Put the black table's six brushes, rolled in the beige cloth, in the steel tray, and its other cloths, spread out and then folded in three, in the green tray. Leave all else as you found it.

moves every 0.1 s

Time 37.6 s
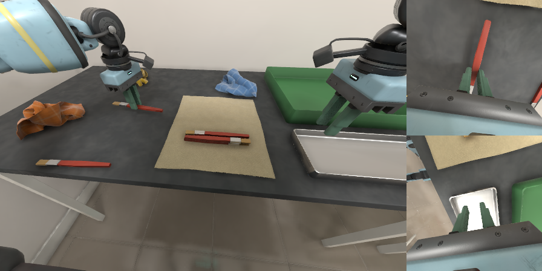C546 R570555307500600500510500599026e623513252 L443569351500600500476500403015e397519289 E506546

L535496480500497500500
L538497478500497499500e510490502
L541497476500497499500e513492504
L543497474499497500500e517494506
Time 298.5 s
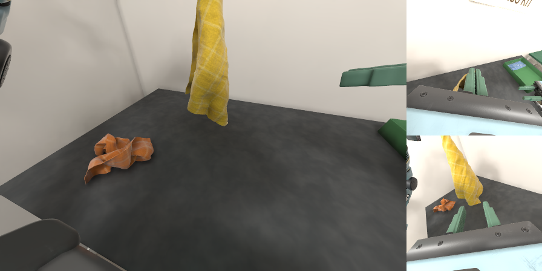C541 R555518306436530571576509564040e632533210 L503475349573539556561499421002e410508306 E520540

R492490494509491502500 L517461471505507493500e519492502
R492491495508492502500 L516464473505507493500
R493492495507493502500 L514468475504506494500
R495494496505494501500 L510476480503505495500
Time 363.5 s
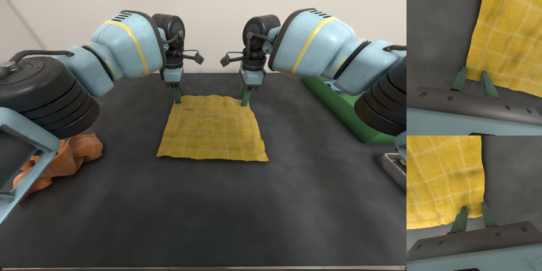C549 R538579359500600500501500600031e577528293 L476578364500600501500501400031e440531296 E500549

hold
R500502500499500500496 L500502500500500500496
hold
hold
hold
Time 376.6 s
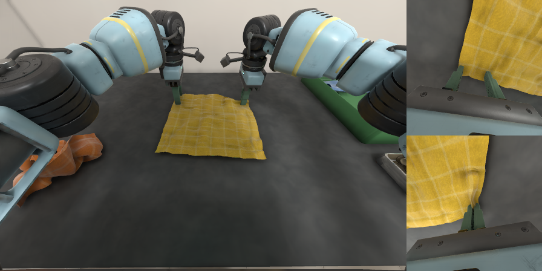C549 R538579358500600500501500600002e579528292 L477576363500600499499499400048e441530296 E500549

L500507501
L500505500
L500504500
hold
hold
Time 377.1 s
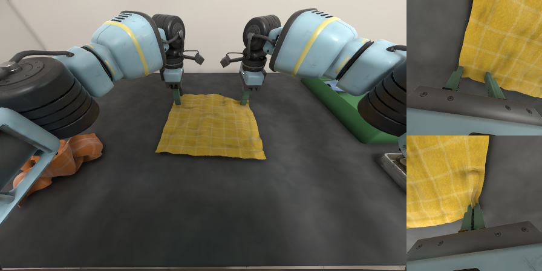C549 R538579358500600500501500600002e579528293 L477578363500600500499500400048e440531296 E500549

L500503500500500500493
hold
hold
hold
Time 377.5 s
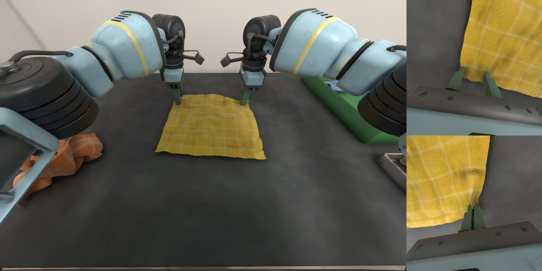C549 R538579358500600500501500600002e579528293 L477578363500600500499500400041e440531296 E500549

L500503500499500500494
hold
hold
hold
L500503500500500500494
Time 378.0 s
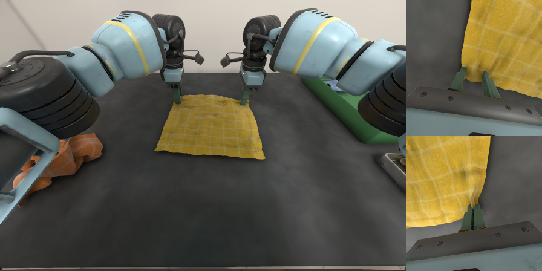C549 R538579358500600500501500600002e579528293 L477578363500600499499499400036e441531296 E500549

L500503499
L499503498500500500494
L500503498
L500503498499500500494
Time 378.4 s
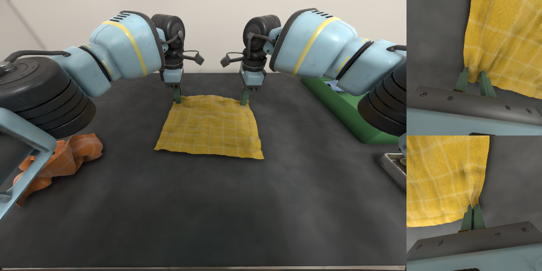C549 R538579358500600500501500600002e579528293 L477578362500600500499500400024e439531296 E500549

L500503498
L500503497500500500494
L500503497
L500503497500500500494
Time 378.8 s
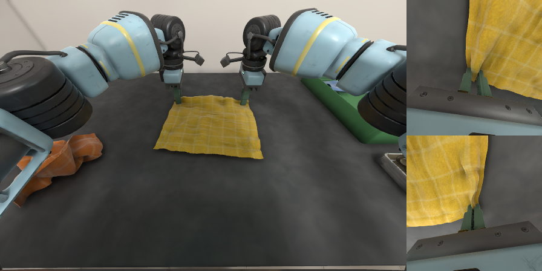C549 R538579358500600500501500600002e579528293 L477578361500600500499500400012e437531296 E500549

L500503495499500500494
L500503495499500500495
hold
hold
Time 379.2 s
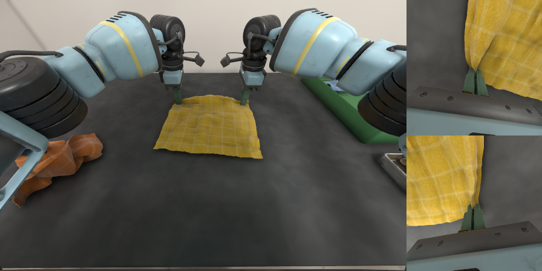C549 R538579358500600500501500600002e579528292 L477578359500600499499499400003e435531296 E500549

hold
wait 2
R500499499501501500500 L500499500501500499500
R501494498502501501500 L500494499503501498500
R501488496504502502500 L499488498505502498500
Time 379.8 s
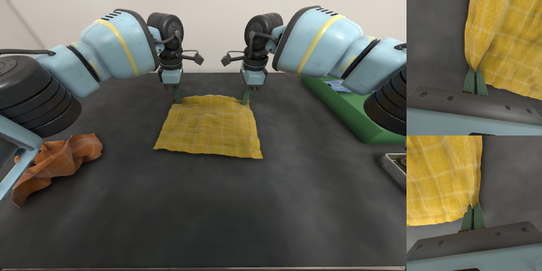C549 R538577357499600503502497600002e581527292 L477576359502600502498502400002e432530295 E500549

R501484494506503503500 L499485497507503497500
R500482490508503502500 L500483494509504497500
R499482487509504502500 L499483491510504497500
R498483482511504502500 L499484488511505497500
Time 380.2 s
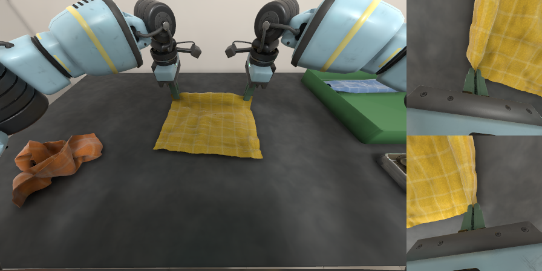C549 R538569352496599516508484598002e591523288 L476569356507598516493517402002e421527294 E500549

R498487480512504501500 L498488486511505497500
R498493480513503500500 L498494485512503498500
R498499480513501499500 L498499485513501498500
R499503481513500498500 L499503486513500498500
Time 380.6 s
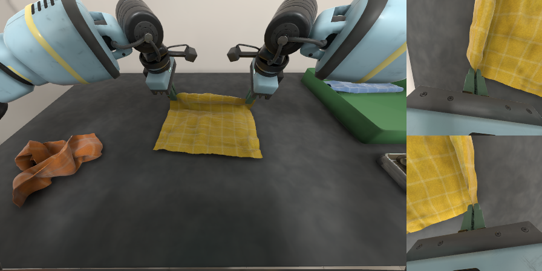C549 R537567343497593536511465593002e602520282 L476567349511593535490536407002e407527290 E500549

R498506483513500498500e516497490 L499505486513500498500
R498509484514500499500e513497491 L499508487514500499500
R499512485514500499500e510503494 L499510488514500499500
R499513487511500499500 L499512490511500499500
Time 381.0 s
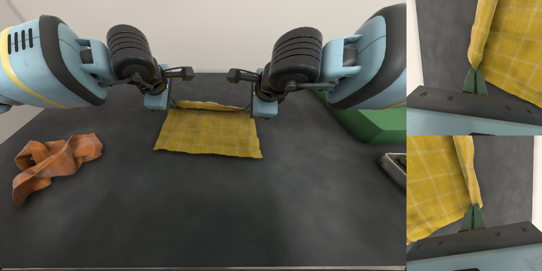C549 R536571336499584554510446584002e608520278 L475570344513584553491554417002e398529286 E500549

R499511491508500499500 L499509493508501499500
R499507495505500499500 L500505496505501499500
L500502499
hold
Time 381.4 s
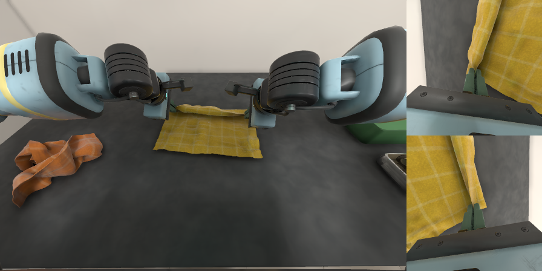C549 R535573334499581559509441580002e609521278 L475572342514580558491559420002e395531285 E500549

hold
hold
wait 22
R500498499498500500512 L500498498498500501511
R500495497496500500520 L500495497496500501520
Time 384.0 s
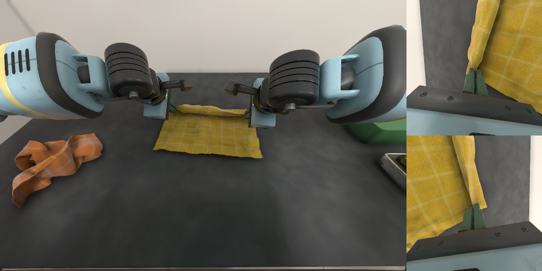C549 R535573334499582558509442581009e609521278 L475572342514581557491558419004e395531285 E500549

R500494498496500501500 L500494498496500500500
R500496499496500501509 L500495500496500500513
R500497501496500500500 L500496501496500500500
R500496501497500500508 L501497501497500501509
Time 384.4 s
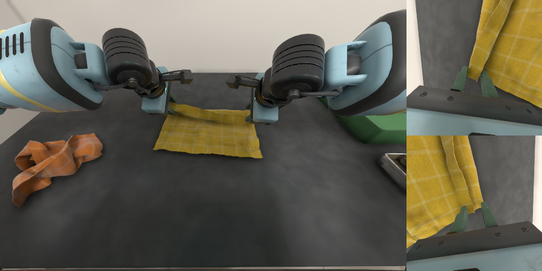C549 R535571334499585553510448585031e608520278 L475570342513585552490553416031e396529285 E500549

R500497501497500500500 L500498501498500501500
L500498501498500500500
hold
R500500500
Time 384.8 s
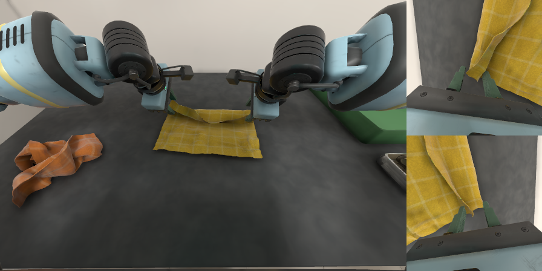C549 R536570334499586550510450586039e608520278 L475569342513586549490551414040e397529286 E500549

hold
hold
R500501500497500501504 L500501499497500500504
R499501499494500501508 L500502499494500501508
R499503499490500501500 L500503499490500501500e507496503
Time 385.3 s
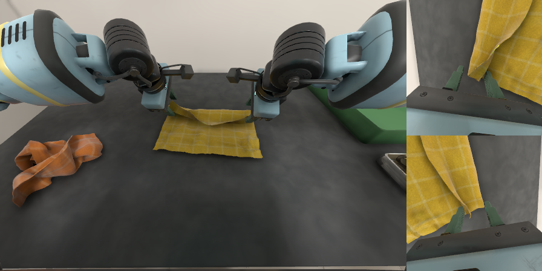C549 R535570334498588547510454588047e608520278 L475570342512588545490547412048e398529286 E500549

R500504499487500501504 L500504498487500501504
R500504498485500502500 L500504497485500502500
R500504497484500502500 L499505496485500502500
R499504494484500502500 L500504493485500502500
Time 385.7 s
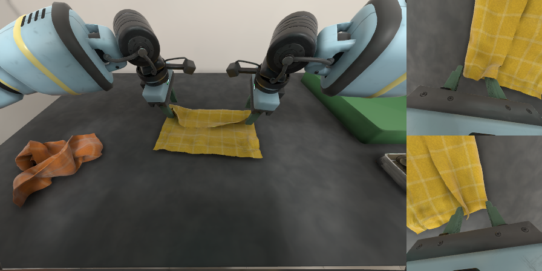C549 R535572333496596526511474596051e605521281 L475571341510596526489527404052e403528288 E500549

R498504491485500502500e493501504 L499504490484500501500e508501503
R499503489487500501500 L499504488486500501500
R499503487489500501497 L499504487489500502497
R498503486492500501500 L499503487493500501500
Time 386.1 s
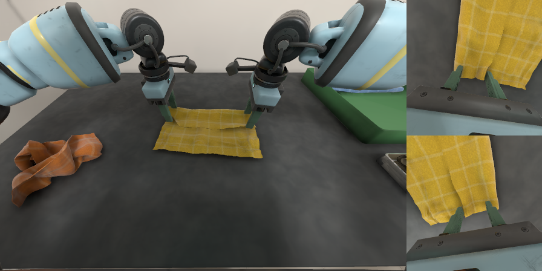C549 R535574328494600506511495599048e603522282 L474573336508600505489506401050e407528290 E500549

R499502486 L498502487496500500500
R499502485499500500500 L497502485
R498502484499500500500 L498501484
R498501484 L499501484499500500500
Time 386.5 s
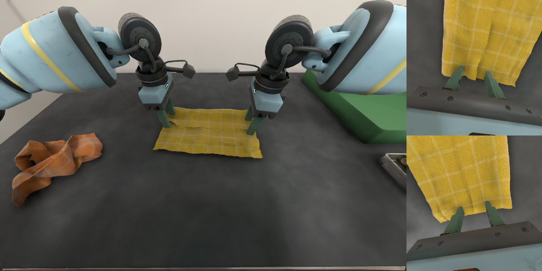C549 R534574322493600502511498599048e604522281 L473574329508600502489502401049e404529289 E500549

R499501483499500500497 L498501484499500501497
R499501483 L498501483499500501500
R498500484499500500497 L499500483499500500497
R498496484 L499496483
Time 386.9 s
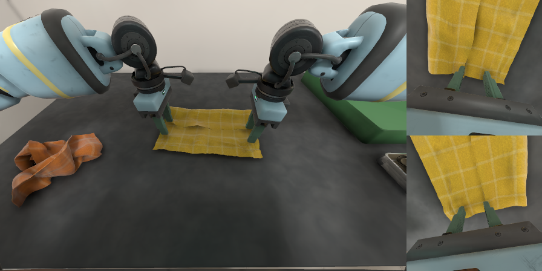C549 R533575314493600501512499599042e606522280 L472574322507600500489501401043e400529287 E500549

R498491484499500499496 L498492483499500501496
R499486484e501488496 L498486483500500501500
R498484484500500499496 L498484483500500501496
R498486487 L499485486
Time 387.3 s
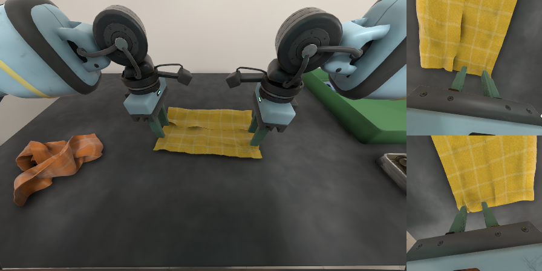C549 R533570308494600501512500599034e607519279 L472569315506600500489501401035e398526286 E500549

R499490491 L499490491
R500494496 L499494496
hold
hold
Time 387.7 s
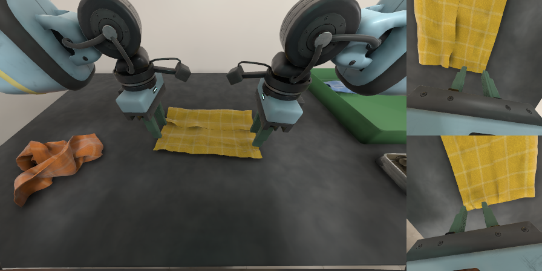C549 R532567305494600501512500599034e607517278 L471566312506600500489501401035e397525285 E500549

hold
R500504498499500499500 L500504498500500501500
R500508496499500498497 L499508496500500502497
R501513495500500497500 L498513493500500502500
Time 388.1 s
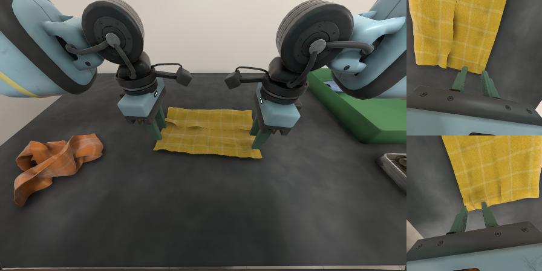C549 R532569304496600500512500599031e607518278 L471569311504600500489500401032e397525285 E500549

R501517494500500497497 L498517491500500503500
R501518494500500498500 L498517493500500503500
R501516496500500498500 L499515495500500502500
R501513498 L499513497
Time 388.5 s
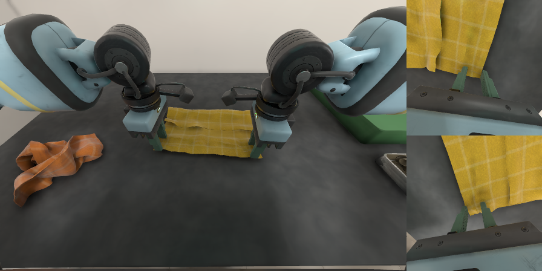C549 R533577302500600500511500599029e607521279 L470576308500600500489500401032e397528286 E500549

R500511499 L500512499e499502500
R500509500e501502500 L500509500
R500506500 L500506500
R500505500 L500504500500500500497
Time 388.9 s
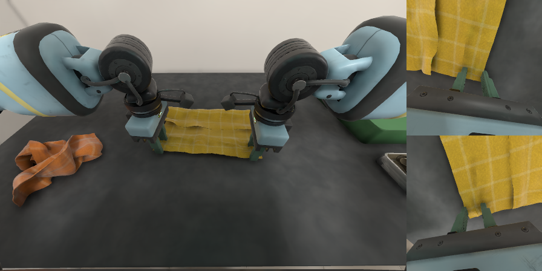C549 R533579302500600500512500599029e607521280 L470578308500600500489500401031e397529286 E500549

hold
hold
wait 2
R500504500500500500496 L500504501500500500497
hold
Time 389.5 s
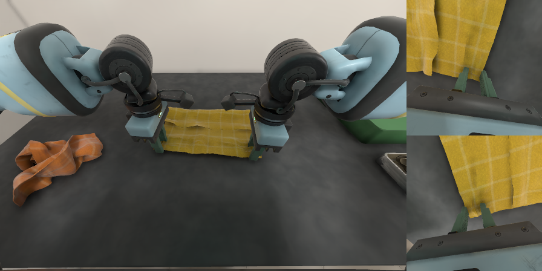C549 R533578302500600500511500599026e607521280 L470578308500600500489500401026e397529286 E500549

L500504501500500500497
hold
R500504501499500500495 L500504502500500500497
R501504502
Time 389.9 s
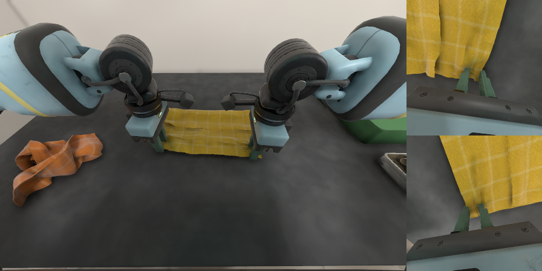C549 R533578302500600500511500599021e607521280 L470578308500600500489500401022e397529286 E500549

R501504503500500500495 L500504503500500500495
R501504503 L500504504
R501504503500500500495 L500504504500500500494
R501503504 L500504504
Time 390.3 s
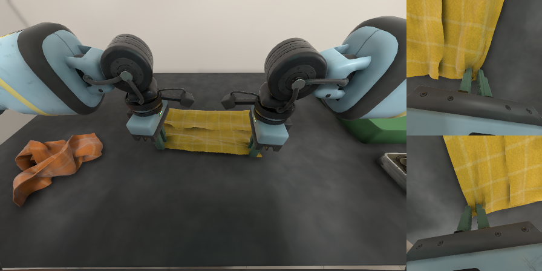C549 R533578302499600500511500599013e607521280 L470578309500600501489501401012e397529286 E500549

R501503505499500499494 L500504504499500500494
R501503505500500499494 L500503505499500500494
R501503504500500500500 L500503504
L500503502500500500495
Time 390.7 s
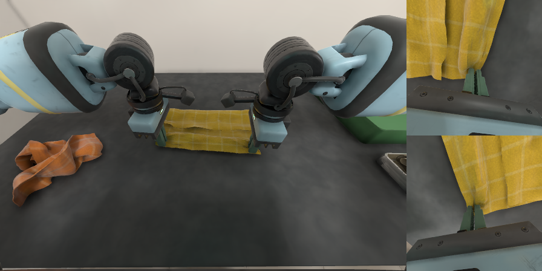C549 R533578304500600500511500599004e606521280 L471578310501600500489500401003e398529286 E500549

hold
hold
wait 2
R501499501499500500500 L499499502
R501494503498500501500 L499494503499500499500
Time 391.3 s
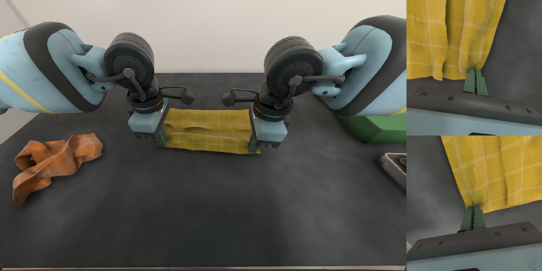C549 R533578304499600500511501599003e606521280 L471578311501600500489500401002e398529286 E500549

R502488504498500502495 L499488504498500498500
R502484505498500503500 L499484504497500498500
R502483508496500503500 L500483507495500498500
R502484511494500503500 L501484511494500499500
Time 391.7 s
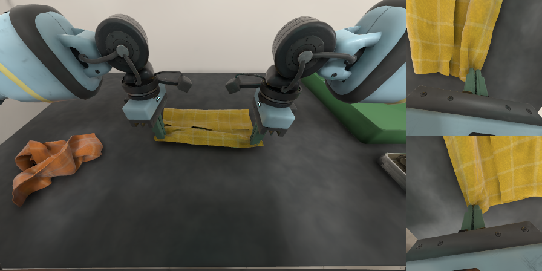C549 R534572307495600495511505599001e607521279 L471571313504600495489495401002e398527286 E500549

R501484513493500503500 L501485514493500499500
R502485515493500503500 L501485516493500499500
R502487517493500502500 L501487518493500499500
R502490519494500501500e487497507 L502489519493500500500
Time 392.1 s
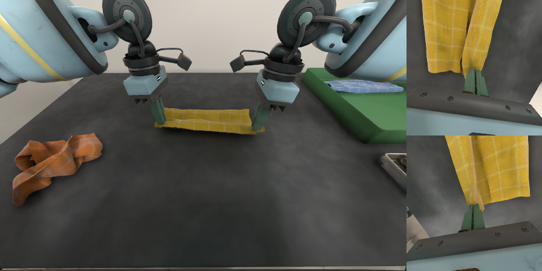C549 R534565313491598485511516598001e604520281 L471565320506599484489485402002e404526289 E500549

R503492520494500500500e487496506 L502492519494500501500
R503495520493500500500 L502495519494500502500e522492506
R502500521493500500500 L501500521493500502500e525490506
R502504521492500501500 L502504522492500501500e529490506
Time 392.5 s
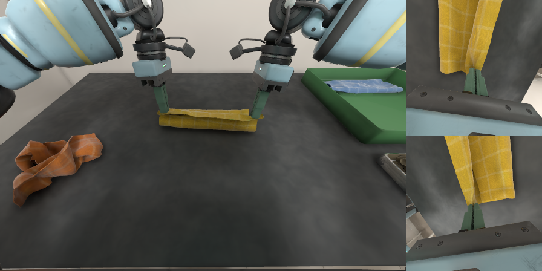C549 R535563321490597476511525596001e597521285 L472563327505597475489476404002e414523291 E500549

R503507519492500501500 L502508520492500501500e530496506
R503509518493500500500 L501509519493500501500
R502514516492500500500 L501513517493500501500
R501514515492500501500 L501515514492501501500
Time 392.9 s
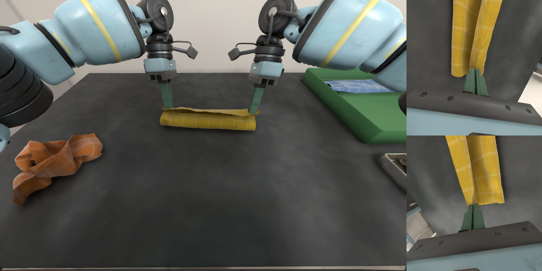C549 R536568330488592463511538592001e588524289 L473567337504592462490463408002e428524294 E500549

R501514511493500500500 L500515511493501502500
R501511507495500500500 L500511507495500501500
R501506503 L500505503
L499502501
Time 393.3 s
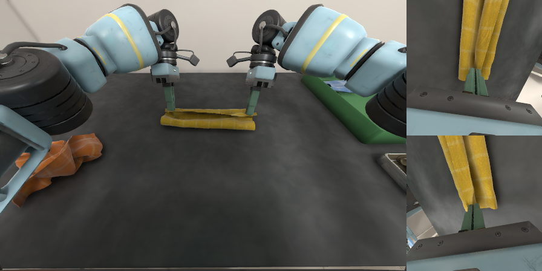C549 R537572334487589456510546588001e582528292 L474571340503589455490455411002e439528295 E500549

hold
hold
R501498502501500500512 L500498502501500501512
R501496503502500500521 L500496503502500500521
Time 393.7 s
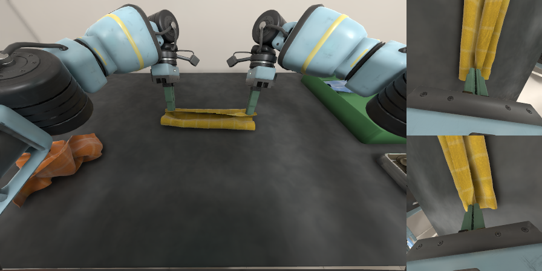C549 R537572334487589457510545589003e582528291 L474571340502590455490456411006e440528295 E500549

R500495502503500499500 L500495502503500500500
R499496501504500499514 L500496500504500500511
R500496500504500499500 L501496500504500499500
R500496499504499500509 L501496500504500499509
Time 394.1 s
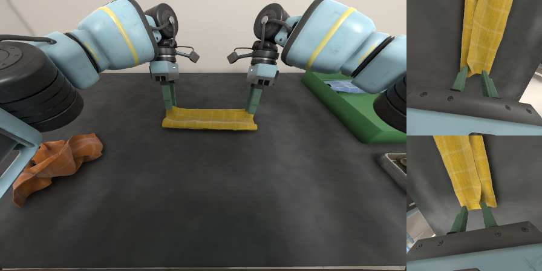C549 R537570335489592461511540591031e584526291 L474569341503592460490461409031e436526295 E500549

R500497500504499500500 L501497500504500500500
R500498500503500500500 L500498500503500500500
hold
hold
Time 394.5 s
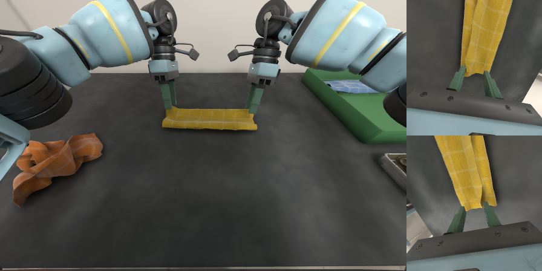C549 R537569335489593465510536593040e586525290 L474568341503593464489465407040e433525295 E500549

hold
R500502501504500499504 L500502501504500499504
R500504503508500499508 L500504502508500499508e480494496
R500505505512500499500 L499505504512500499500
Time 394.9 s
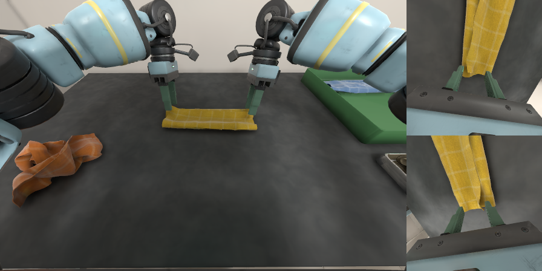C549 R537570335490595471511530595048e588525289 L474569341504595470489471405048e429524294 E500549

R501507507514500498500 L500506505514500499500
R502507508514500498500 L501506507514500498500
R502506510513501499496 L501505510514500498496
R501505512512500499500 L501504512512500499500
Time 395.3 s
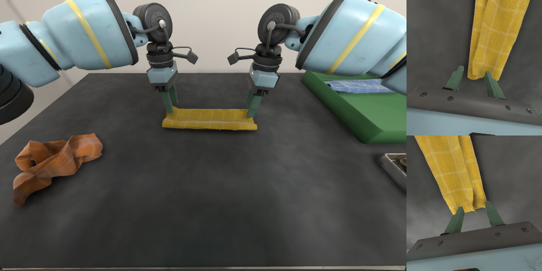C549 R537573339492599491511510599044e594524287 L474572344506599491489492401044e419522293 E500549

R501504513510500499500 L501503513510500499500
R501502514507500499500 L502502514507500499500
R502501514505500500497 L502501515504500499497
R501501515503500500500 L502501515503500500500
